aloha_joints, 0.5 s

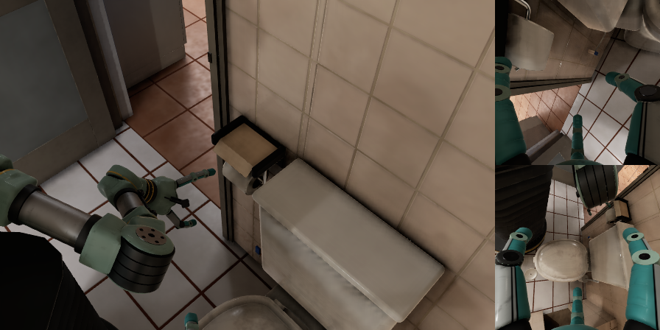R joints 80 42 -58 97 153 -102 70, 463 -93 526, -20 71 -68, 94 34 7, 142, tips 0 -82 147, 71 41 147, -71 41 147. L joints 78 -23 126 132 146 85 116, 398 414 214, 53 37 -76, 18 -93 -32, 128, tips 0 56 146, 88 -51 136, -50 -29 146. Torso joints 207. Camera 562 -265 1207, -1 63 -78, 100 2 0
[1.358, -0.402, 2.206, 2.301, 2.556, 1.479, 2.020, 0.90, 0.000, 0.056, 0.146, 0.088, -0.051, 0.136, -0.050, -0.029, 0.146, 1.405, 0.726, -1.015, 1.696, 2.675, -1.778, 1.214, 1.00, 0.000, -0.082, 0.147, 0.071, 0.041, 0.147, -0.071, 0.041, 0.147, 0.207]

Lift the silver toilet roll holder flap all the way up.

[1.382, -0.334, 2.186, 2.136, 2.544, 1.324, 2.089, 0.89, 0.000, 0.055, 0.146, 0.088, -0.051, 0.135, -0.050, -0.029, 0.147, 1.405, 0.726, -1.015, 1.695, 2.675, -1.778, 1.214, 1.00, 0.000, -0.082, 0.147, 0.071, 0.041, 0.147, -0.071, 0.041, 0.147, 0.207]
